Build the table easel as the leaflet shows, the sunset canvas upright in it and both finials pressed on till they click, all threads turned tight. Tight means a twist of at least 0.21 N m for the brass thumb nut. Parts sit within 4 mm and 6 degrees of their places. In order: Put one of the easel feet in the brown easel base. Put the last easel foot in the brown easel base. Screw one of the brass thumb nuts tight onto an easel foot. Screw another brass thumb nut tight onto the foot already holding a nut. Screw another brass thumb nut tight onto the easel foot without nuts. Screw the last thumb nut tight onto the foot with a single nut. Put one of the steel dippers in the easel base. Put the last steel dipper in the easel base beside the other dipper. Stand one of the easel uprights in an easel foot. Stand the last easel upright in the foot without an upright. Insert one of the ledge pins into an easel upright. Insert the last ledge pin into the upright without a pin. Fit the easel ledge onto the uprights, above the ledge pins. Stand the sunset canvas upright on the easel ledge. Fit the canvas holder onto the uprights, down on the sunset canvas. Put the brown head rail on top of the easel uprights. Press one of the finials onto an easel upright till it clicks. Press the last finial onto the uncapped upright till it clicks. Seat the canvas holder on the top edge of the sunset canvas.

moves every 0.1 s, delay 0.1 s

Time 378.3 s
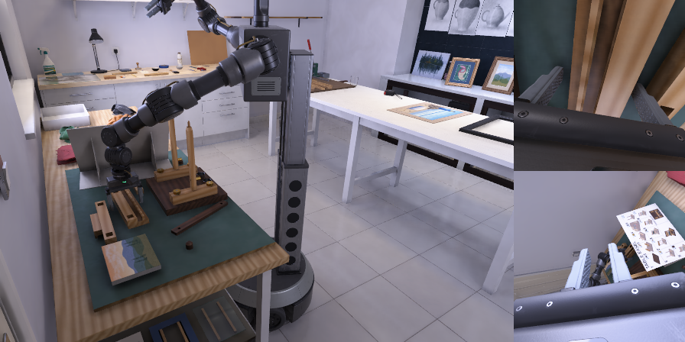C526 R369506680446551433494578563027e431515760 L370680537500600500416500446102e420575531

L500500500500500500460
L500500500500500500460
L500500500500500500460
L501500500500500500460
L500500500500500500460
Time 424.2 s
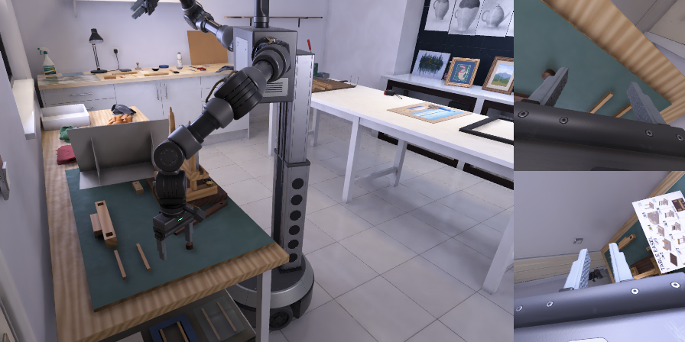C526 R361507655459551425484578561029e415511748 L442662443499600502446501416088e483555471

hold
hold
hold
hold
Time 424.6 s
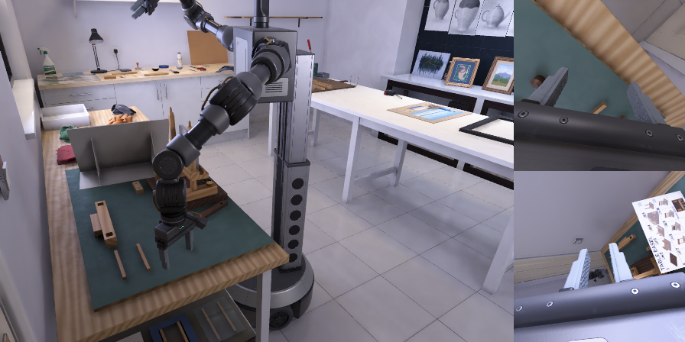C526 R361507656459551425484578561029e415511748 L442665442500600500449500414088e482556471

hold
hold
R499500501 L500499501
hold
hold
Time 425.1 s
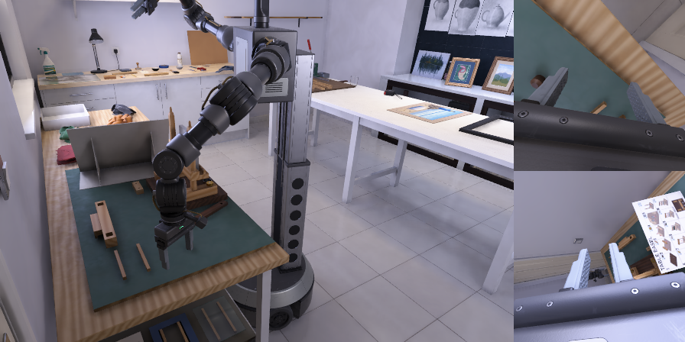C526 R361507656459551425484578561029e415511748 L442664442500600500449500414088e482556471

hold
B500500499
B500500492
B500500479
L499500502 B500500463
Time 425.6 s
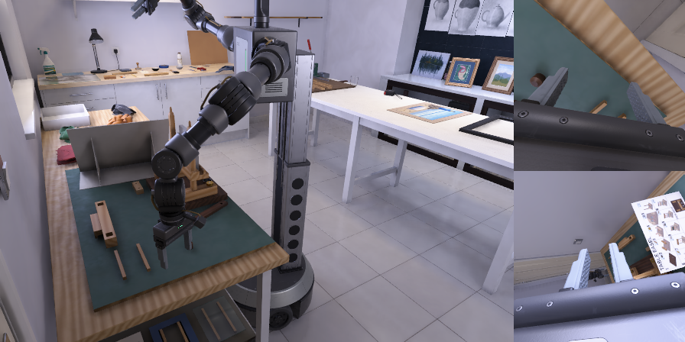C526 R361507659457551426486578562029e418511750 L438665443500600500447500415088e478556472

R500500504 L498499503e495498501 B500500450
B500500438
R501500504 L498498502 B500500430
R501500502500501500500 B500500425
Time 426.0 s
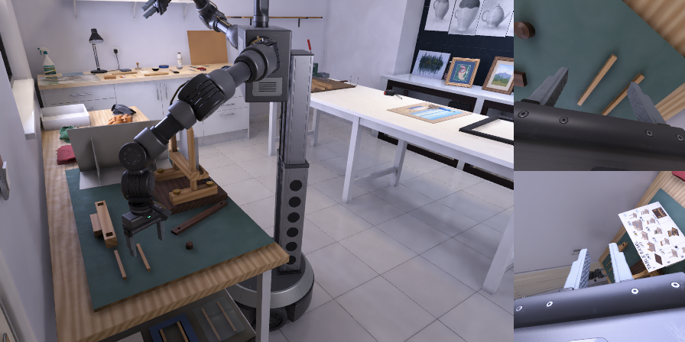C526 R369507685445551434496578563029e440511765 L408664459500600501433500425088e452555480

B500500424
B500500427
R501500499 B500500431
B500500440
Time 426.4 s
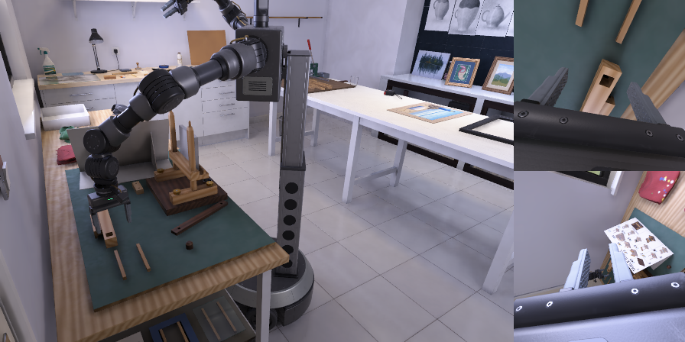C526 R385507714432551448510578562029e471511777 L375664486500600500419500441088e423555497

B500500450
L501500499 B500500464
R500499497 B500500480
R499499496 L501501497500500500500
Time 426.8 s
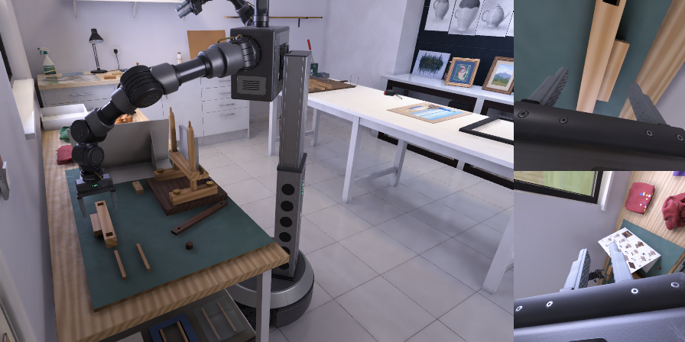C526 R396507729426551456517578561029e489511781 L360664502500600500413500451088e409555508

R498499496500499500500 L501501497
hold
hold
L500499501
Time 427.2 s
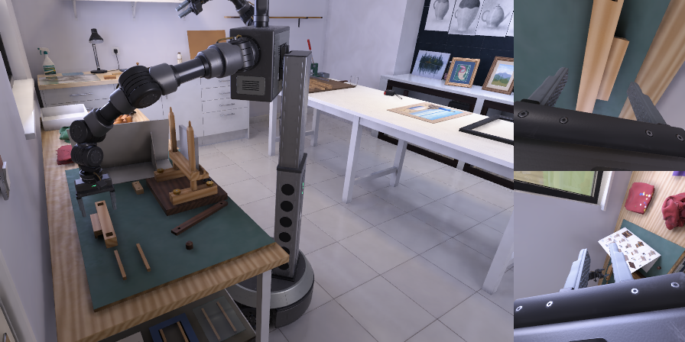C526 R395507727427551455517578561029e488511781 L360665501500600500413500451088e409555507

hold
hold
hold
hold
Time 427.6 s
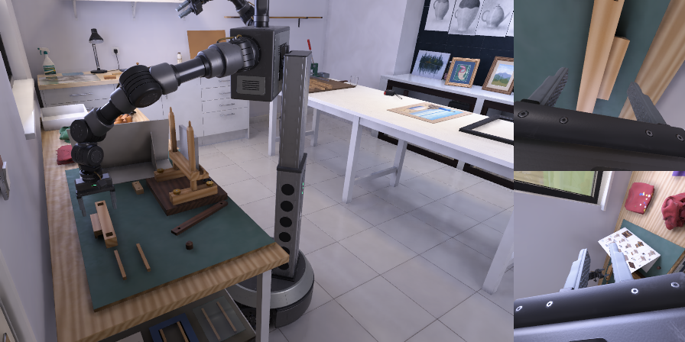C526 R395507728427551455516578561029e488511781 L360664502500600500413500451088e409555507

hold
hold
L500502501
L499505501
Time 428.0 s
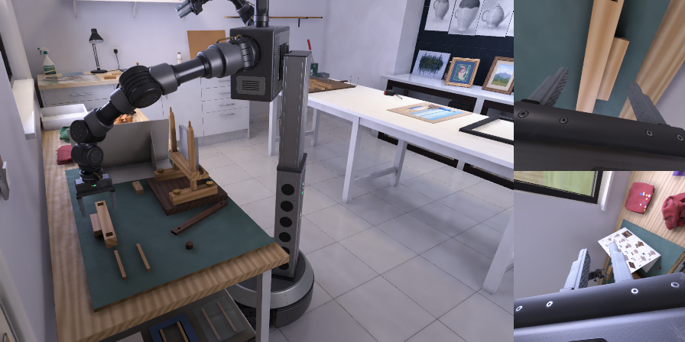C526 R395507728427551455517578561029e488511781 L360665501500600500413500450088e409555507

L498509501
L498512501
L498511501
L499509501
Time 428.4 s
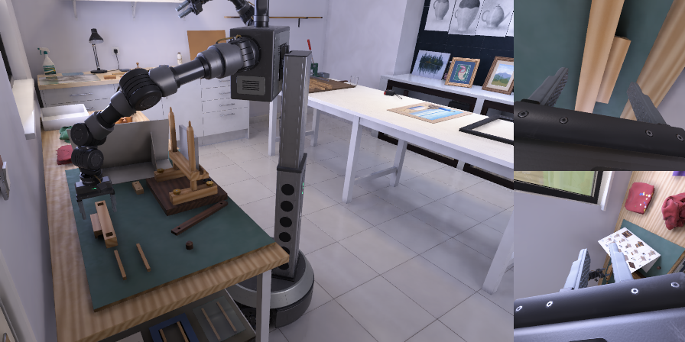C526 R395507727427551455517578561029e488511781 L360668502500600500413500451088e408557509

L499504500
hold
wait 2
L500502500500501500500
L500505500
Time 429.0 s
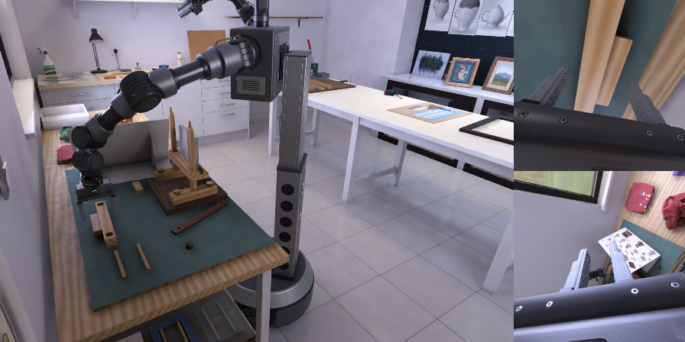C526 R395507727427551455516578561029e488511781 L359670502500600500413500451088e407560511

L500510500
L500514500
L501517500499500500500
L500517499
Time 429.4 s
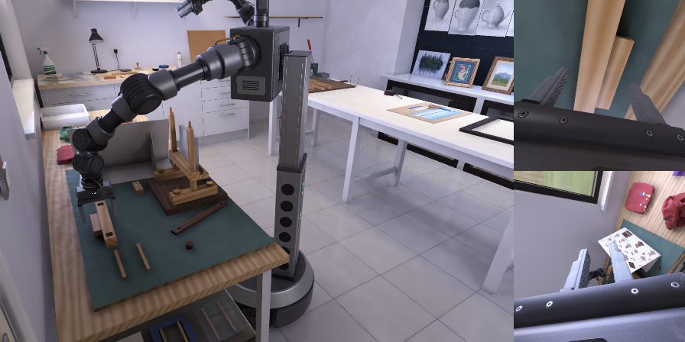C526 R395507728427551455517578561029e488511781 L359673502500600500413500451088e407562513

L500513500
L500509499
hold
L500502500
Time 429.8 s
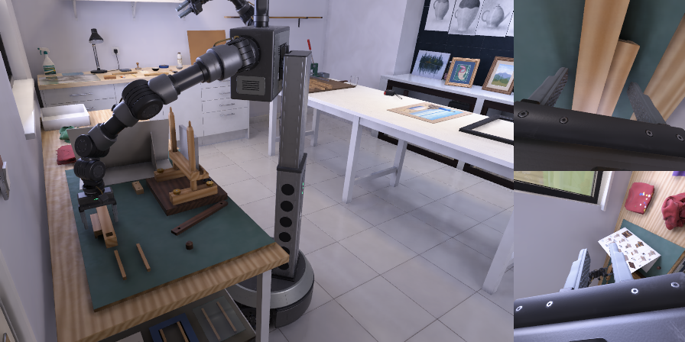C526 R395507728427551455517578561029e488511781 L359678502500600499413500451088e406567516

hold
L500500500500500500460
L500500500500500500460
L500500500500500500460
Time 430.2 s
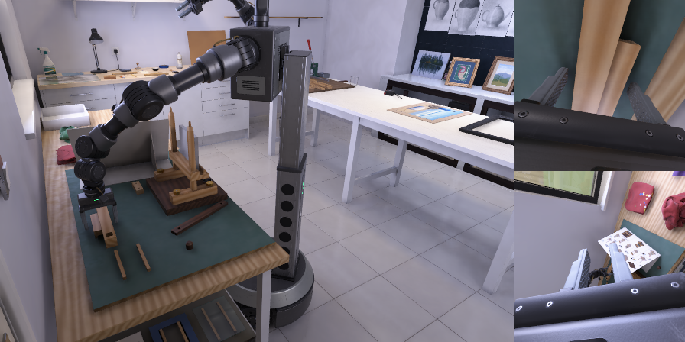C526 R395507728427551455516578561029e488511781 L359679502500600499413500451079e406568516

L501500500500500500460
L500500500500500500490
L500500500500500500490
L500497500500500500490
L500492500
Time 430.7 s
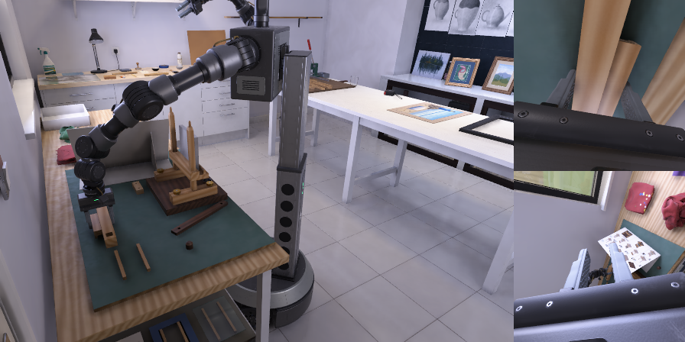C526 R395507728427551455516578561029e488511781 L359679502500600500413500451062e406568516

L500483500
L500475500
L501472500
L501476501
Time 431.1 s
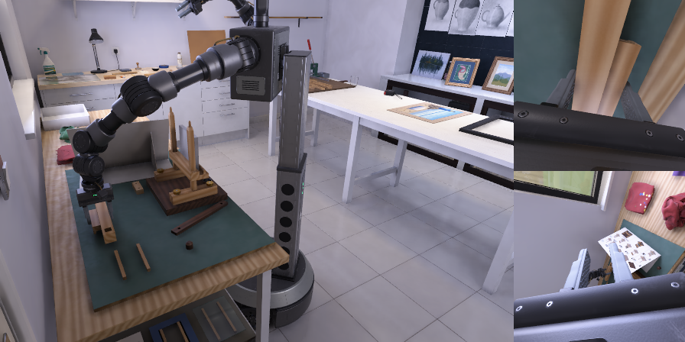C526 R395507727427551455517578561029e488511781 L359671502500600499413500451062e407561511

L501484501
hold
hold
hold
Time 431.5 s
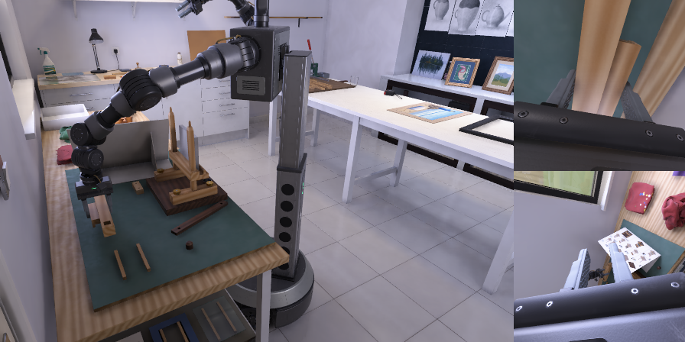C526 R395507727427551455517578561029e488511781 L360667502500600500413500451062e408558509

L500499500
hold
hold
hold
hold
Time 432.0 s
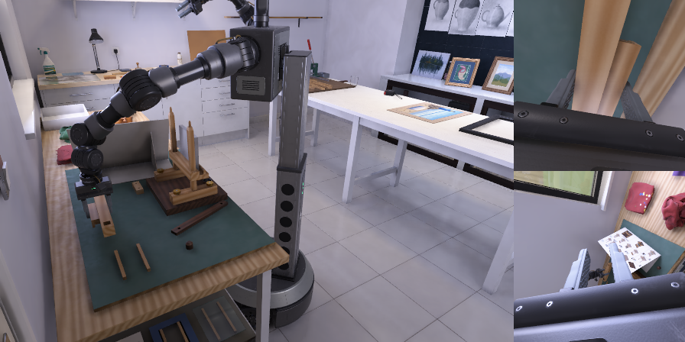C526 R395507727427551455517578561029e488511781 L360667502500600500413500451062e408558510

L501499499
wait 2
L500498501
L500497501500501500500
L498490505500505500500
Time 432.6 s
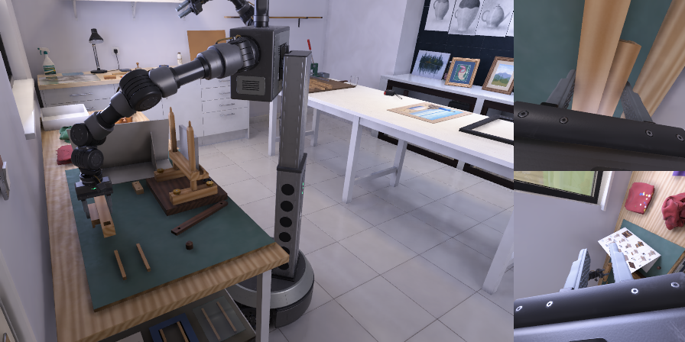C526 R395507727427551455517578561029e488511781 L360667502500600500413500451062e408558509

L497481509500510500500
L494465517500518500500
L494453523500525500500
L491442528500531500500
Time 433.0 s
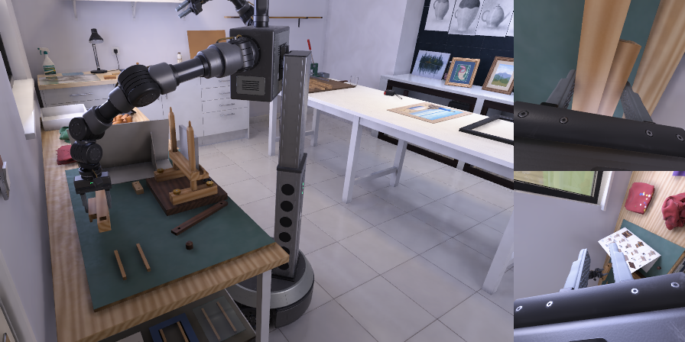C526 R395507727427551455517578561029e488511781 L358659506500600499406500466062e408549507

L491438530500534499500e500468497
Re500500500 L490436531500535499500e499468500
L491437531500535499500e497468503
L490437531501535500500e495464508
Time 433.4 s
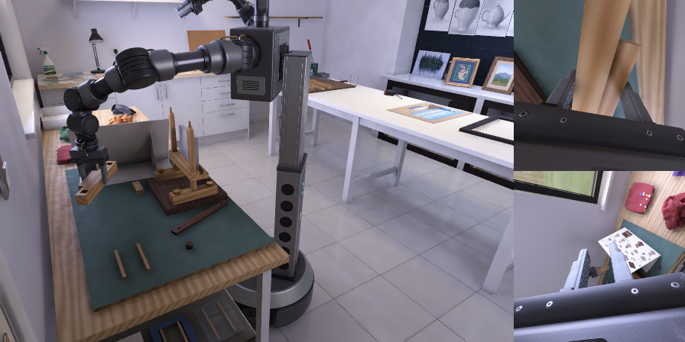C526 R395507728427551455517578561029e488511781 L355639515500600499400500504062e408540506

L490437531501534500500e494464511
L490436532500535500500e493460516
L491437531499535499500e492459521
L490437531499535500500e493459523
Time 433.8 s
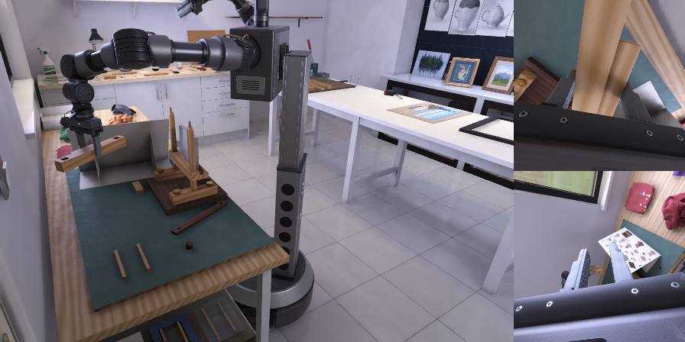C526 R395507727427551455517578561029e488511781 L350613528499600500415500553062e406522511

L490437531500534500500e493459526
L492439532500534500500
L495441533500535500500e497457531
L502449538500536500500e501459528
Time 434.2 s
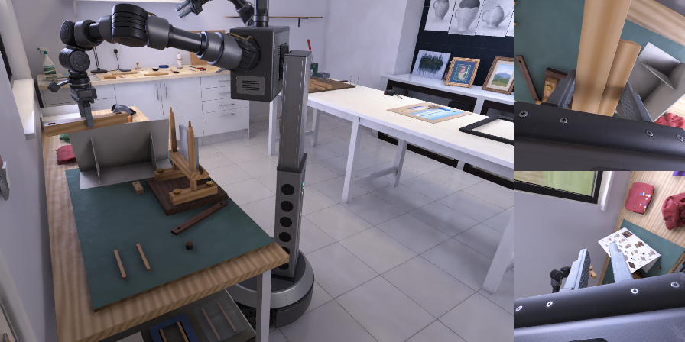C526 R395507728427551455517578561029e488511781 L347592538500600500443500582062e404511518

L510458543500536500500
L522473549500536500500
L531485553500536500500
L538494556500536499500
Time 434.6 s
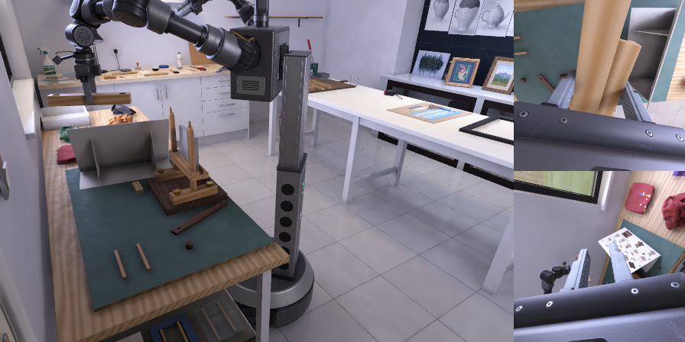C526 R395507728427551455517578561029e488511781 L350576554499600500486500599062e405498527

L541498556500535499500e501487512
L541499557500534499500e500487516
L542499558501534500500e498488520
L541499558501534500500e496490524
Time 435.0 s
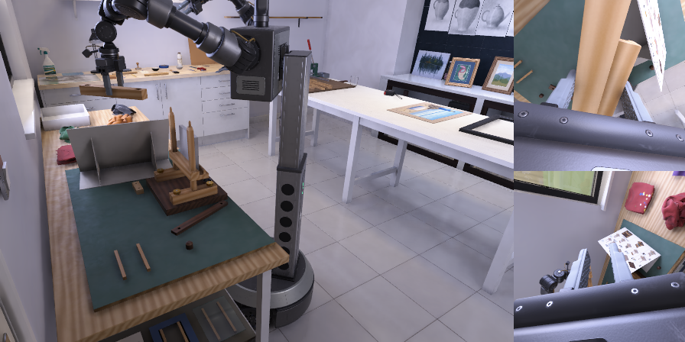C526 R395507727427551455517578561029e488511781 L364575575500600499533501594062e406493531

L542499558501535500500e495489530
L542499558500535499500e494489536
L542499558500535499500e495489541
L542500558501535500500e496489544
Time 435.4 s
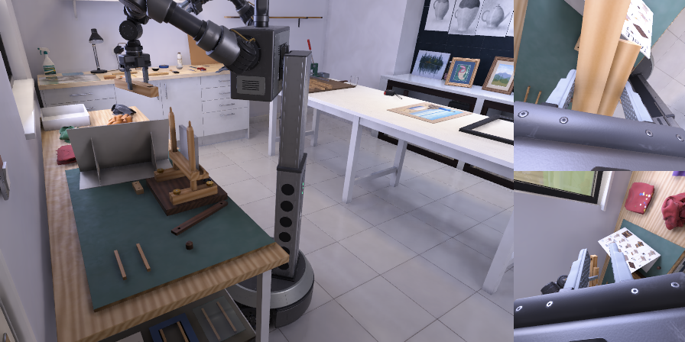C526 R395507727427551455517578561029e488511781 L381575599500600499575501566062e403487546

L541500558501534500500e498490547
L541499559501534500500e499491551
L541499558501534499500e502492554
L540499555500534499500
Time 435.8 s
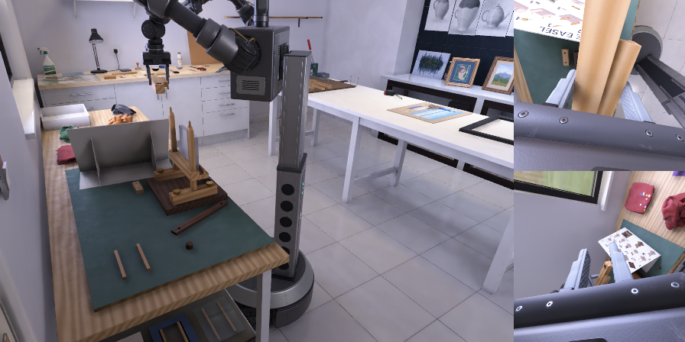C526 R395507728427551455517578561029e488511781 L394575618499600500595501532062e403484560

L538500551500531500500
L530499541501524500500
L521499528501517500500
L510499514
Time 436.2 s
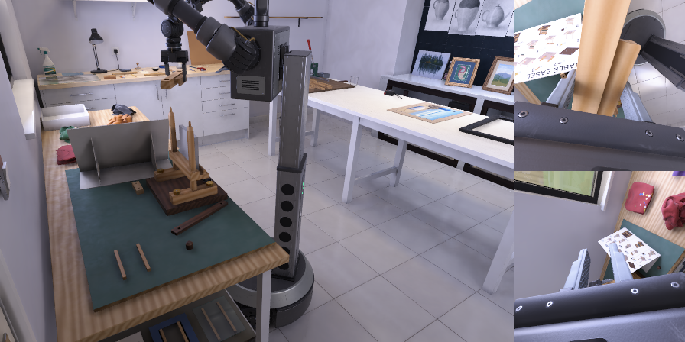C526 R395507728427551455517578561029e488511781 L408575637500600500600500492062e405482579

hold
hold
hold
hold
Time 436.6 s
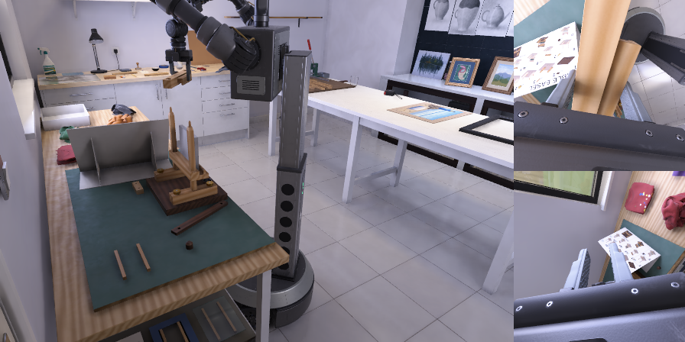C526 R395507728427551455517578561029e488511781 L411575641500600500599500485062e406482583

L501499500500501500500 B500500503
B500500511
B500500524
R499500497 B500500537
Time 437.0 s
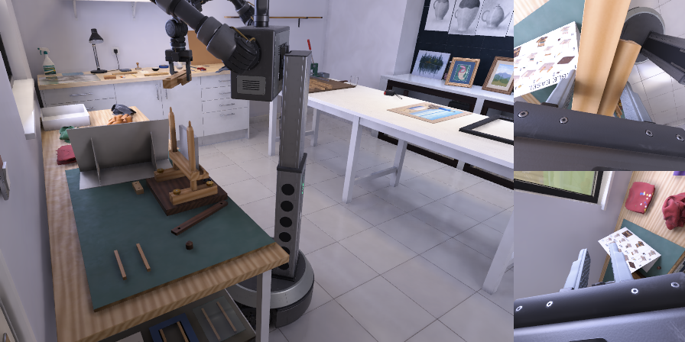C526 R394507727427551454516578561029e486511781 L411575640500600500599500485062e406482581

B500500549
R498499495 B500500559
R499499497 L500499498500499500500 B500500569
B500500575
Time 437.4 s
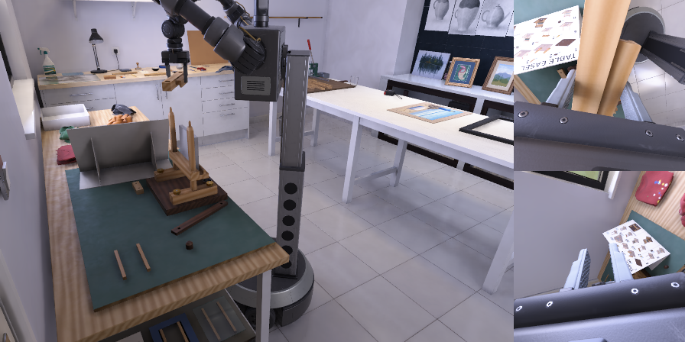C526 R382507710434551445508578562029e466511776 L410575626500600500600500498062e413482568

L501499498 B500500577
B500500579
R501500499 B500500581
B500500579
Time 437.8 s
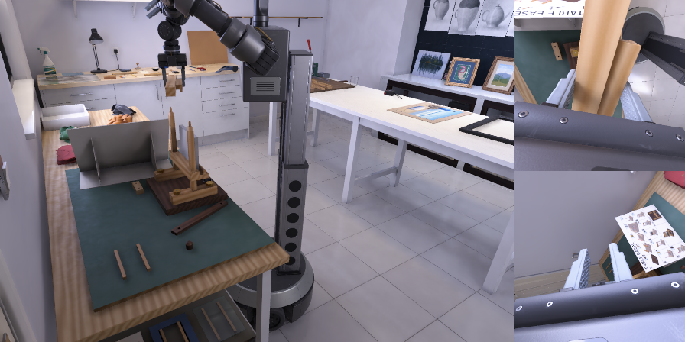C526 R365507674450551430492578562029e427511756 L413575600500600500597500524062e433482542

B500500574
R501499500 B500500566
L501498501 B500500558
B500500548
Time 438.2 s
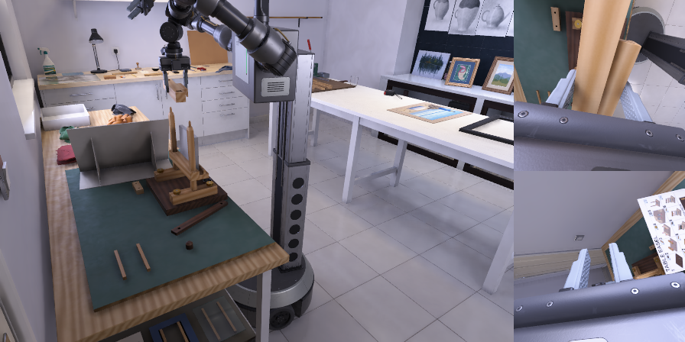C526 R358507642465551421479578560029e403511737 L420575579500600500590500543062e451482527

R501499503 L500498502 B500500536
B500500523
R500500503 L500499502 B500500511
R500500504 L500499503
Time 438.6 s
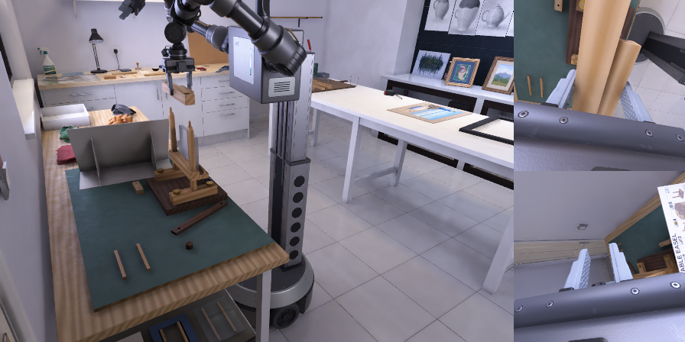C526 R358507627473551418474578557029e395511728 L425575571500600500586500552062e459482523

hold
hold
hold
hold
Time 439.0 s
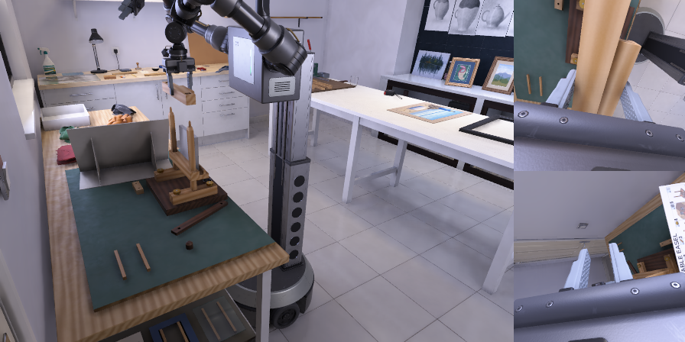C526 R357507628473551418474578557029e395511728 L425575572500600500586500552062e459482523

hold
L500505500
L500511501
L499521501
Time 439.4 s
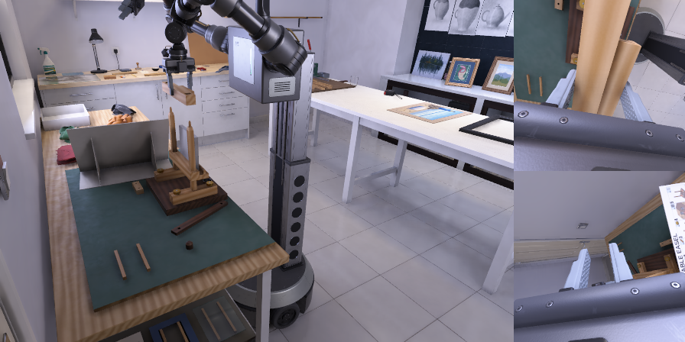C526 R358507628473551418474578557029e395511729 L425576572500600500586500552062e457483523

L498526500
L498526499
L499519499
L500509499
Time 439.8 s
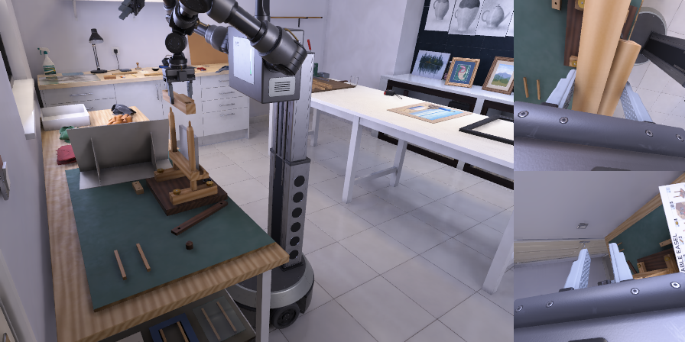C526 R357507628473551418474578557029e395511729 L424586572500600500586500552062e453489523

hold
hold
hold
L501500500
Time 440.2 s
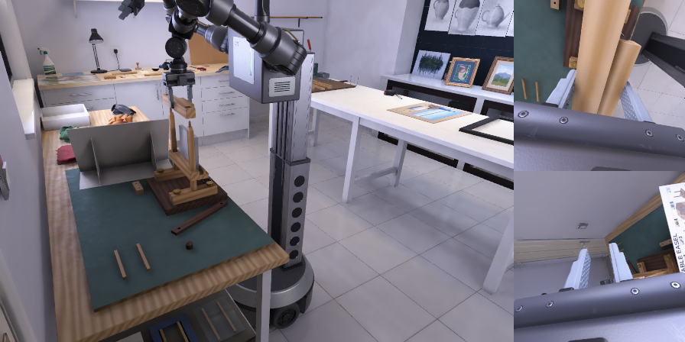C526 R358507628473551418474578557029e395511729 L424587572500600500586500552062e453490523

L501502500500501500500
L501504500
L501504501
L502504501
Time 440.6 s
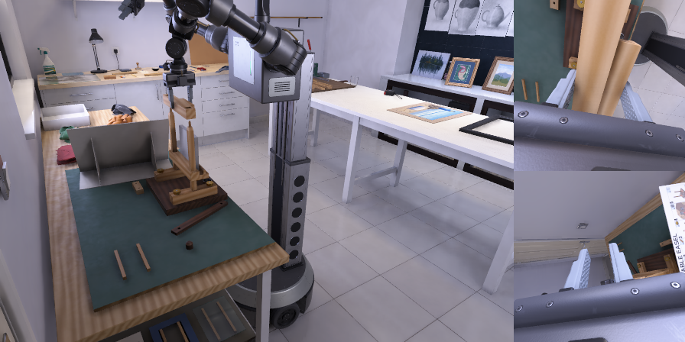C526 R357507628473551418474578557029e395511729 L425588572500600500586500551062e452491523

L502505501
L501506501
L501506500
L500505500
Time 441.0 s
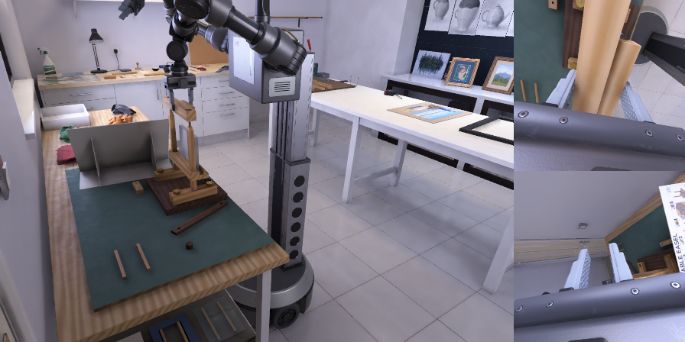C526 R358507628473551418474578557029e395511729 L425590572500600500586500551062e451492523

L500505500500500501500
L500505500
L501505500
L501505500
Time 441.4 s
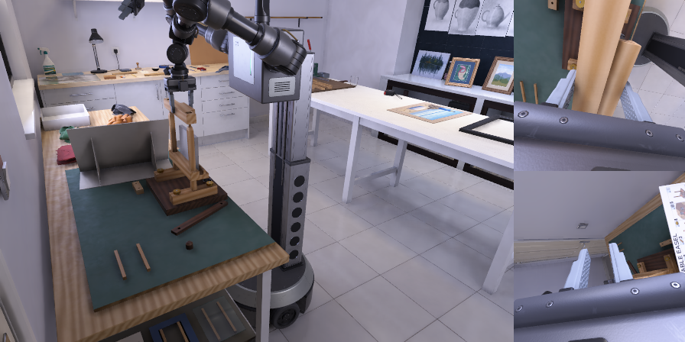C526 R358507628473551418474578557029e395511729 L425593572499600500586500551062e450494523

L501505500
L500506500
L500506500
L500505500
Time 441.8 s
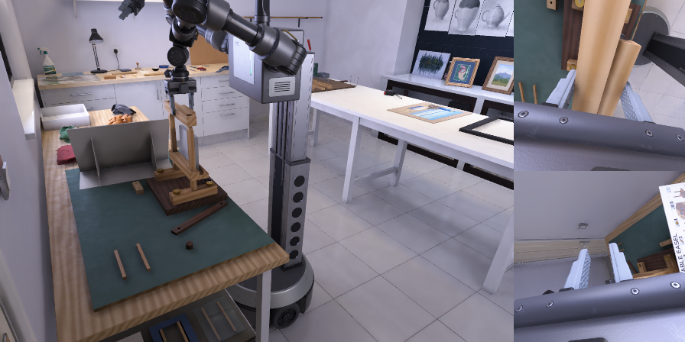C526 R358507628473551418474578557029e395511729 L425595572499600500586500551062e449496523

L500505500
L501505500
L501506500
L501505500
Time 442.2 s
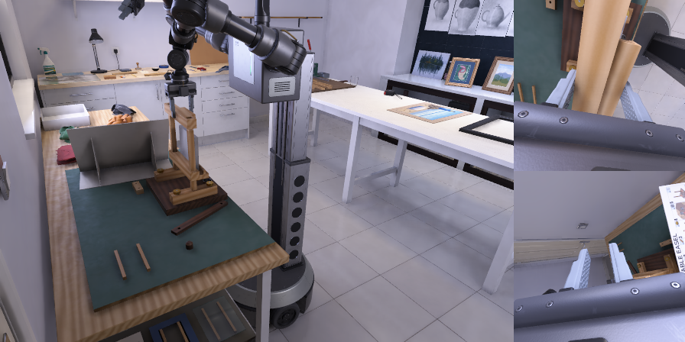C526 R358507628473551418474578557029e395511729 L425598572499600500586500551062e448498523

L500505500
L500505500
L500505500
L500505500
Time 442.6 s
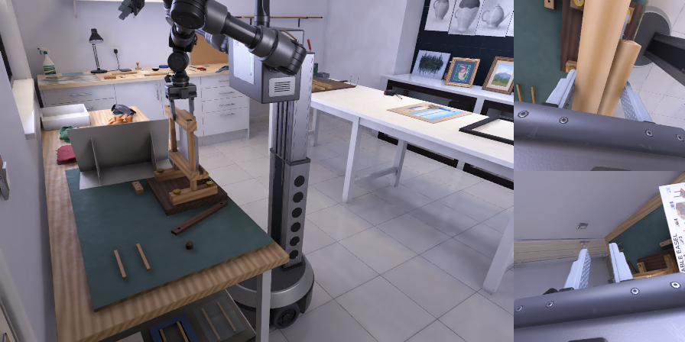C526 R358507628473551418474578557029e395511729 L425600572500600500586500551062e447499523

L500505500e498502503
L501506500e498502503
L501506500
L501505500
